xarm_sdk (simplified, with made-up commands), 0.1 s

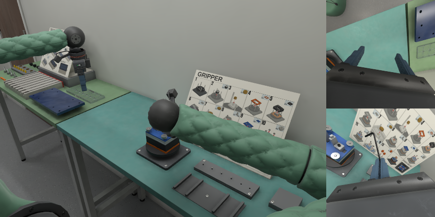R 693 -113 1032, 80 -9 -59, 33 -75 57, 3. L 785 459 1064, 0 0 -100, 71 71 0, 88. Camera 6 -388 1487, 77 44 -46, 47 -88 -5
right.set_servo_cartesian([693.4, -112.8, 1031.8, 136.3, -34.9, 52.4])
right.set_gripper_position(22)
left.set_servo_cartesian([784.5, 459.2, 1063.8, -179.9, 0.1, 135.1])
left.set_gripper_position(681)

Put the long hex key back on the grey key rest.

right.set_servo_cartesian([686.8, -152.6, 1010.0, 153.2, -43.8, 25.3])
right.set_gripper_position(0)
